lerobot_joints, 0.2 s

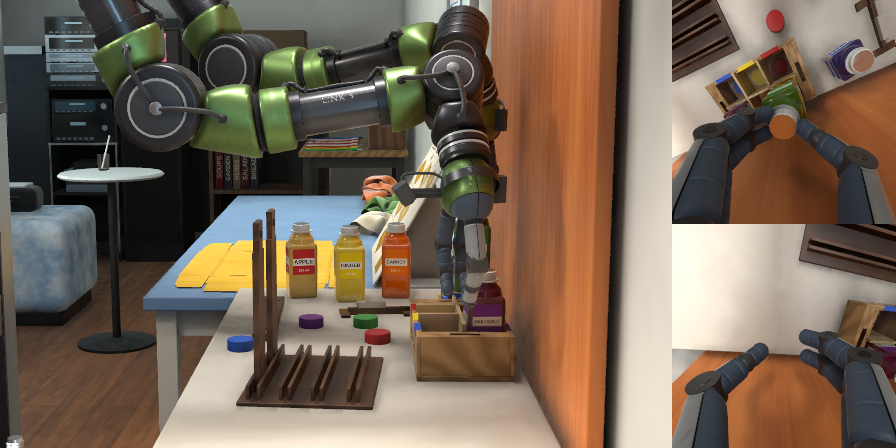R joints -2 19 81 -35 -92 -103, 595 -259 160, -2 7 -100, -19 98 7, 32, tips 0 -25 145, 12 24 147, -12 24 146. L joints -22 31 72 -36 -95 -106, 641 59 222, -5 -5 -100, 52 85 -7, 21, tips 0 20 144, 12 -18 146, -12 -18 146. Torso joints 771. Base. Camera 475 -1487 425, -2 99 -15, 100 2 0
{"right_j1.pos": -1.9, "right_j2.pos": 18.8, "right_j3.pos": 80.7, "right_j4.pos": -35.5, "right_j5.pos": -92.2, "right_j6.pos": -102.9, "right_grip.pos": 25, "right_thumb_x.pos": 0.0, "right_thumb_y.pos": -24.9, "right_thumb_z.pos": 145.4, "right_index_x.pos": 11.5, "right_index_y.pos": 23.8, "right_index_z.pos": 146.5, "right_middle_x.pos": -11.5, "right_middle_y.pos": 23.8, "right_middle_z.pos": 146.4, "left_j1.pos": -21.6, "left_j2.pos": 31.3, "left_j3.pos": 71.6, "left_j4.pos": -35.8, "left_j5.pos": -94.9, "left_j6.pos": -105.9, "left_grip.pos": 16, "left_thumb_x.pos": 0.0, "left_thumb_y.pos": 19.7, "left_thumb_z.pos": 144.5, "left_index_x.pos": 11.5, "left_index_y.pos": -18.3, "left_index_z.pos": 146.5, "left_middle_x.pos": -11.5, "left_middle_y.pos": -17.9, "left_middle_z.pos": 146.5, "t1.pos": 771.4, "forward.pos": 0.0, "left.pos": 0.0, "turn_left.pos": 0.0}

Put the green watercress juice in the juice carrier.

{"right_j1.pos": -1.9, "right_j2.pos": 18.7, "right_j3.pos": 80.8, "right_j4.pos": -35.5, "right_j5.pos": -92.3, "right_j6.pos": -102.9, "right_grip.pos": 25, "right_thumb_x.pos": 0.0, "right_thumb_y.pos": -24.8, "right_thumb_z.pos": 145.1, "right_index_x.pos": 11.5, "right_index_y.pos": 23.5, "right_index_z.pos": 146.5, "right_middle_x.pos": -11.5, "right_middle_y.pos": 23.9, "right_middle_z.pos": 146.3, "left_j1.pos": -21.6, "left_j2.pos": 31.6, "left_j3.pos": 70.2, "left_j4.pos": -35.8, "left_j5.pos": -94.3, "left_j6.pos": -103.7, "left_grip.pos": 5, "left_thumb_x.pos": 0.0, "left_thumb_y.pos": 2.7, "left_thumb_z.pos": 138.5, "left_index_x.pos": 11.5, "left_index_y.pos": -3.3, "left_index_z.pos": 141.5, "left_middle_x.pos": -11.5, "left_middle_y.pos": -3.9, "left_middle_z.pos": 141.5, "t1.pos": 771.5, "forward.pos": 0.0, "left.pos": -0.2, "turn_left.pos": 0.0}
